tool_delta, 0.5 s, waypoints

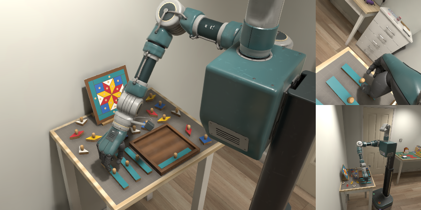R -124 864 786, 0 100 -1, -62 -1 -79, 16, tips 15 25 124, 15 69 126, 7 44 74, -10 41 66, -21 39 59. Camera 923, 2 61 80, 100 -3 0

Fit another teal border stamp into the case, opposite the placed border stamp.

R498499521501500500493t500504500i500494500m500500500r500500500l500500499
